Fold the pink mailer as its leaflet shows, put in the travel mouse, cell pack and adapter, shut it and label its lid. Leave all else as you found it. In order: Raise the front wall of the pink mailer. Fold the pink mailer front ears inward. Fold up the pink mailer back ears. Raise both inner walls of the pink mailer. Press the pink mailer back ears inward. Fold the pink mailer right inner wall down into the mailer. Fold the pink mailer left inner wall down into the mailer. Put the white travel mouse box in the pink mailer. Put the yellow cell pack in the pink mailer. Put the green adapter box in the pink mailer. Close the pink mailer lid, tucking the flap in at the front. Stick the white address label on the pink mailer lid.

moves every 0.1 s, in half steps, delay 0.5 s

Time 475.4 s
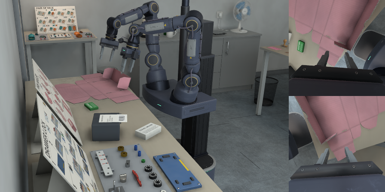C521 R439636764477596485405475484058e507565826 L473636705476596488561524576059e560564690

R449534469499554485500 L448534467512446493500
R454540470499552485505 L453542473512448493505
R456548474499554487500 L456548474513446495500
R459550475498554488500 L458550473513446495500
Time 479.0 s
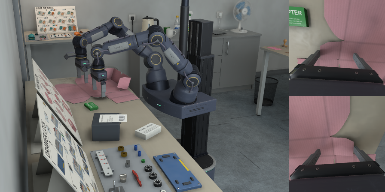C521 R408660741501600498450502587110e454588803 L439660687499600503450497586110e516583690

R493504513 L508504486
R500498504497500499500
hold
hold
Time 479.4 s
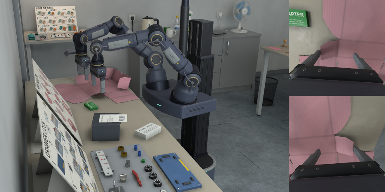C521 R408657740503600496450505586110e454588805 L438658687497600505451494587110e518582688

hold
R504514500493500495500 L503514501508500507500
R504528500485500493500 L501528502516500509500
R507524492486500492500 L498524508514500508500
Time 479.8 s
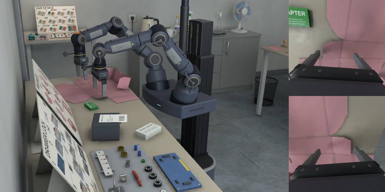C521 R406659743505599491450510586110e453589808 L440659685495599509450490586110e519582686

R510508485490500494500 L494508515510500506500
R511488487491500496500 L494488515508500507500
R506478494490500494500 L497478511513500507500
R505466493486500492500 L499468510516502509500
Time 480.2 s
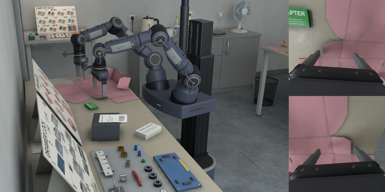C521 R407661743508599488450514586110e452590810 L440661685493599513451485586110e520582683

R507464492484500491500 L498464508516502509500
R509462491484500491500 L497462511516500509500
R509466491485500493500 L495466512514500508500
R508476486 L496478514510500506500
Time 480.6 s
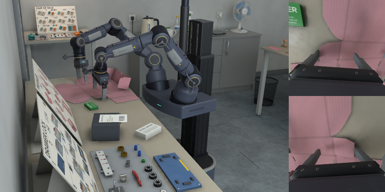C521 R408662741511598481451522585110e452591811 L439662686489598519451478585110e520582682

R510488485496500497484 L494488515504500503484
R511494487 L495494512
R507498492500500500468 L496498509500500500468
R507498492 L498498508
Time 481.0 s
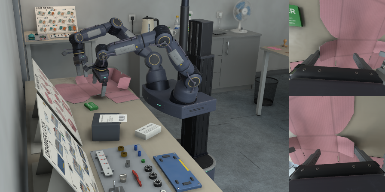C521 R408655740517594471453534581110e452591814 L438655688483594530453465581110e524581679

R508496489500500500460 L497496511501500502460
R509494488500500500460 L495496512501500502464
R509494488500500500460 L495494512500500500463
R509494488 L495494512
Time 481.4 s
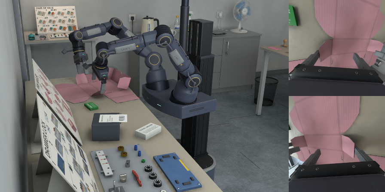C521 R410652737519593468454537581110e452591813 L437653690482593533454463581110e524581679

R509494488 L495494512500500500475
R510500485498500501460 L494500515
R513508482498500501460 L491508521
R516516475500500500464 L488514527
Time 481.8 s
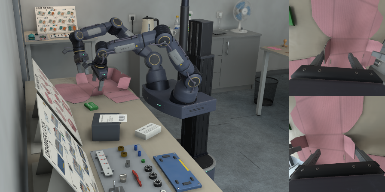C521 R411652735519593468454537581110e452591812 L436652692481593533454462580062e523581680

R519520472 L486520528
R519522472 L485524527
R517526477 L489526522
R512528484 L492526518
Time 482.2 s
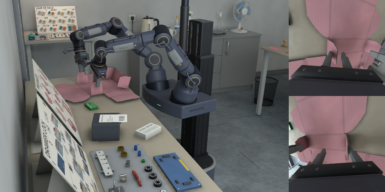C521 R412651733518593468454537581066e452590811 L434652694482593533454463580030e522582681

R509526488e486516496 L496526514
R507524492e487516498 L498524508
R506522494 L498522505
R504514498 L501514502
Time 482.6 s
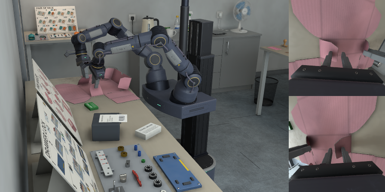C521 R415655728519593468454537581030e451591808 L431656700482593533454463580030e519583683

L501510502
hold
hold
hold
